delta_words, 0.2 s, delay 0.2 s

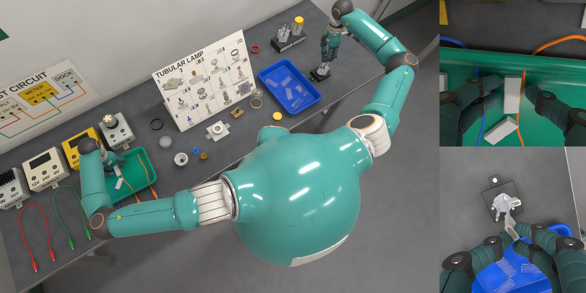R 429 930 813, 5 100 -7, 25 -8 -96, 0, tips 0 -8 146, 12 10 147, -12 7 146. L -503 1053 347, -2 100 -1, 86 2 50, 28, tips 0 23 146, 12 -22 147, -12 -22 147. Base. Camera 1074, -4 92 39, 100 5 0

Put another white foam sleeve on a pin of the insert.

R left 1 down 15 tipaway 0t500503498i500496499m500501500 L down 2 tipaway 0 open 1t500500500i500500500m500501500
